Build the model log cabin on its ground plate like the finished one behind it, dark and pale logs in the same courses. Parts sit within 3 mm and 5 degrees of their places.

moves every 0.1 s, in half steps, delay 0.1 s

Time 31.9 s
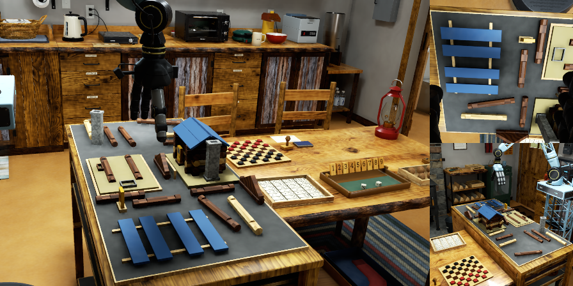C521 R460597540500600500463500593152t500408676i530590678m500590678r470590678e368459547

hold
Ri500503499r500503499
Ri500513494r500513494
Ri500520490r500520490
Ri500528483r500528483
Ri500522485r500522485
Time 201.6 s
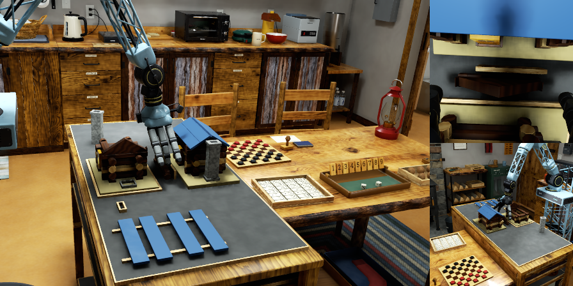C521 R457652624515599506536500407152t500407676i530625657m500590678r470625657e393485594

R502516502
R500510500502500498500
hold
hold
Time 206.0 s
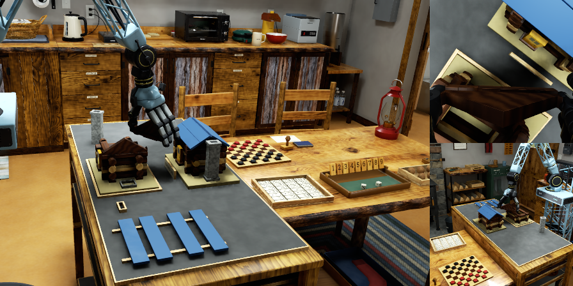C521 R447635627511599513583498445143t500416677i530594676m500582679r470595676e382477576

R463468508502464502500e471486471
R461470508502464502500e473486474
R459472508500464502500t500530506m500451504e473488476
R458474507500464500500
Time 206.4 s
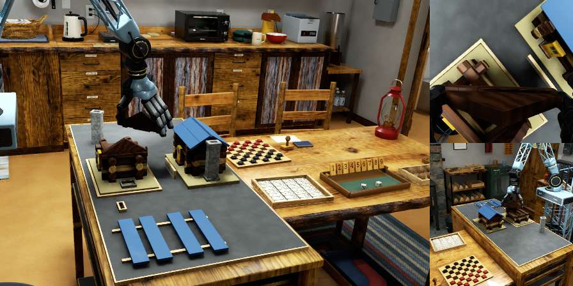C521 R439628628506599516595499468143t500416677i530594676m500582679r470595676e376474570

R455476509500464500500t500529506
R453480508502464502500
R451486510502464502500
R449496509500464502500t500531505m500449503
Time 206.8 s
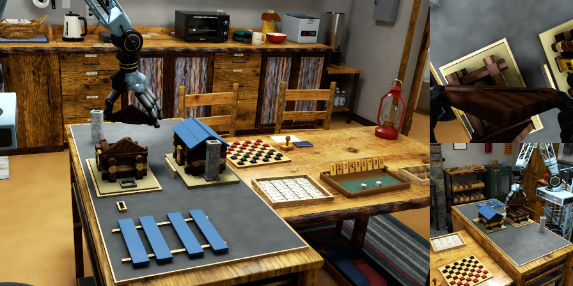C521 R429624630502599517600499494143t500415677i530594676m500582679r470595676e369471567

R446508511500464500500
R455528511500464500500t500532506m500447503
R464548506500464502500
R479558504500468502500
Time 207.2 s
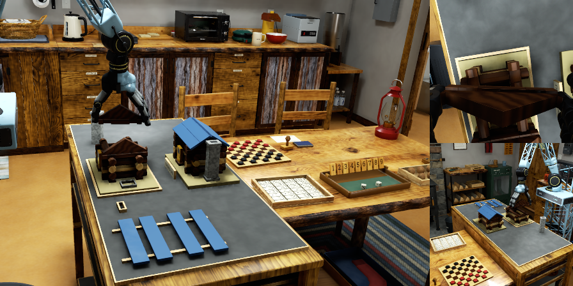C521 R419627632498599516598498520143t500416677i530594676m500582679r470595677e368471565

R489558504502472502500
R494546501500482500500
R498530500500492500500
R500514500m500448503
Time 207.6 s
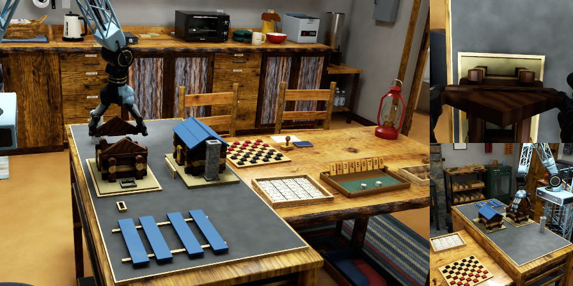C521 R417638632495599516593499536143t500416677i530594676m500582679r470595677e380476565

R500504500
hold
hold
R500500500
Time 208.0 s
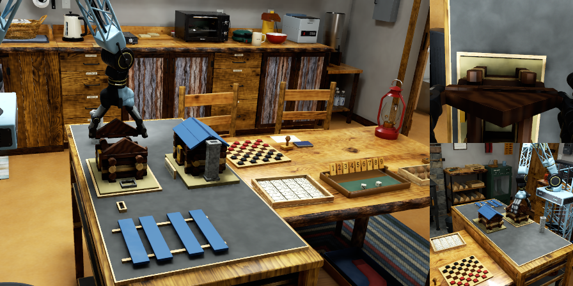C521 R417639632495599516593499536143t500416677i530594676m500582679r470595677e382477565

R500504498
R498508498500500498500
R498512498
R498512500
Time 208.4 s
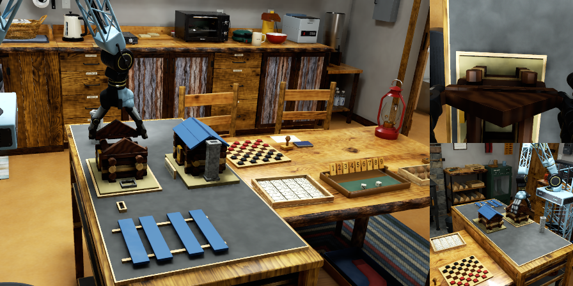C521 R417640632495599516593499536143t500416677i530594676m500582679r470595677e382478566

R498512500498500500500
R500510498
R500510500
R500510500
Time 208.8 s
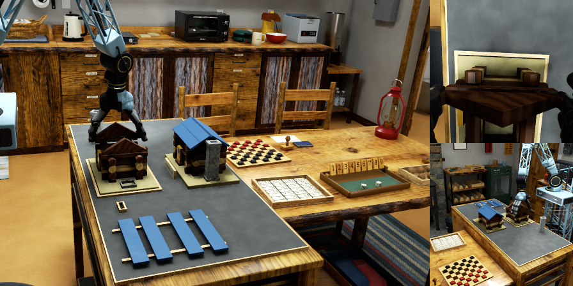C521 R417643632496599515593499536143t500416677i530594676m500582679r470595677e384478567

R500510500
R500508500t500523505m500461505
Rt500508502m500487503
Rt500499500m500500501
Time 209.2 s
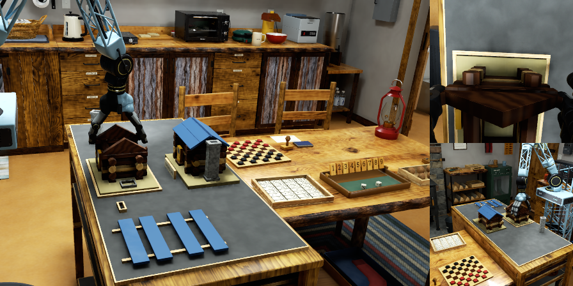C521 R417644632496599515593499536144t500416677i530594676m500583679r470595677e386479568

Rm500500501
Rt500499501m500500501
Rt500500501
Rt500498501m500501501
Rt500498501m500501501
Rm500501501
hold
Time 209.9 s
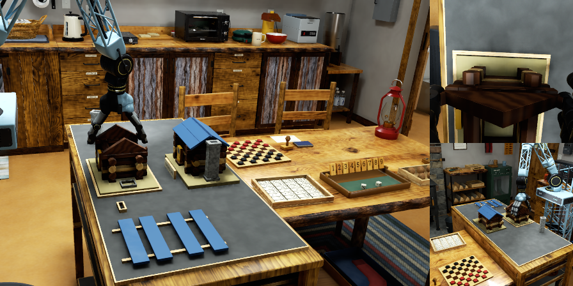C521 R417644632496599515593499536152t500411677i530594676m500588679r470595677e386479568

hold
Rm500498501
Rm500497501
Rt500503501
hold
Rt500504501
R500496500m500497501e498500491
R500490500m500497500
R500478498
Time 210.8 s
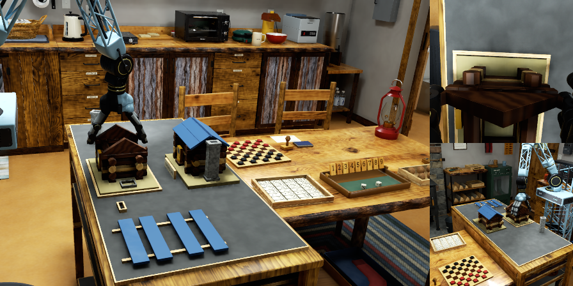C521 R417644632496599515593499536152t500411677i530594676m500588679r470595677e385479568

R500468500
R498458502
R497454503500502500500t500499499i500530481m500500499r500530480
R493456513500506500500t500502499m500498499
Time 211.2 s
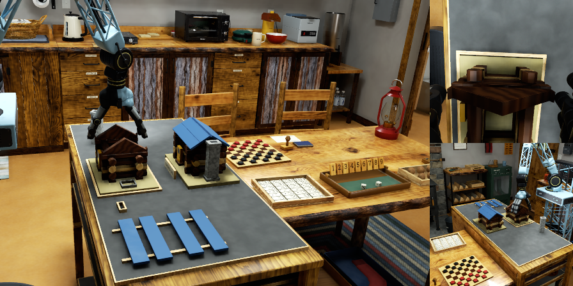C521 R416638632496599515593498536150t500412677i530594676m500586679r470595677e380477566

R487462524500508500500t500505498m500495499r500524483
R481472533502510500500t500508499m500492500
R478480536502510500500t500509499m500490500
R477486538502510500500t500508500m500489500
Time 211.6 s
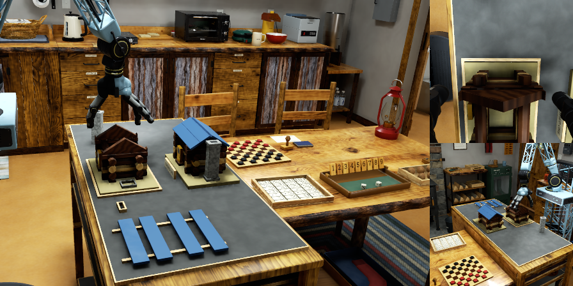C521 R414630636497599515595498531139t500417676i530624658m500580678r470624658e372472567

R477488542500510502500t500507500m500489500
R477492542500512502500t500507500m500490500
R477494542500512500500t500507500m500489500
R475498542502512500500t500507499m500489499e495496523
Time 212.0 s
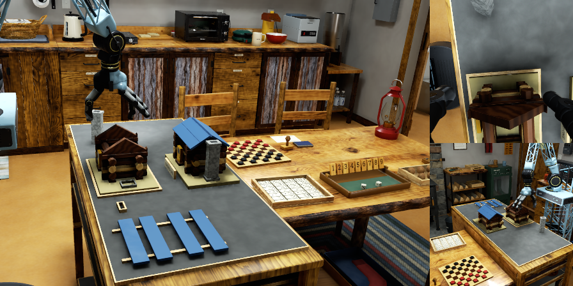C521 R409628644498599516597499524118t500426676i530624657m500567679r470624657e368470573

R474498544502512500500t500507499m500489499e497498524
R475498542502512500500t500508500m500489500e494498525
R475498542500512500500t500509500m500489500e492496529
R475498542500512500500t500509500m500489500e492498529
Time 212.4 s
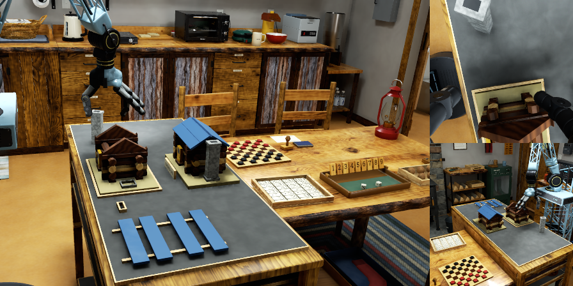C521 R404627653499599517599499515096t500434676i530624657m500554678r470624657e367470579

R476500544502514500500t500509500m500489500e491498531
R477500542502514498500t500509500m500495500e492498529
R474498544500512498500t500509500m500495500
R475498542500512500500t500509500
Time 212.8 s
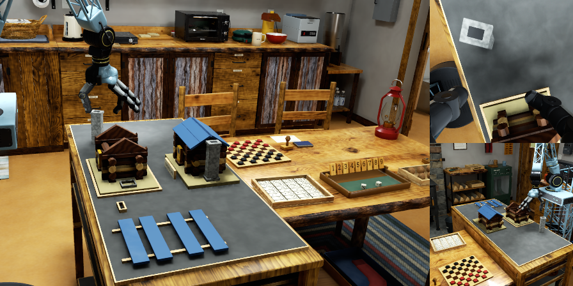C521 R399627661501599517600498505075t500444676i530624657m500542678r470624657e365469585

R477498542502512500500t500510500m500498500
R477500542502512500500t500501500m500499500
R475500542500510500500t500511498i500497503m500481496r500497503
R474502544500510500500t500501500i500501499m500499500r500501500
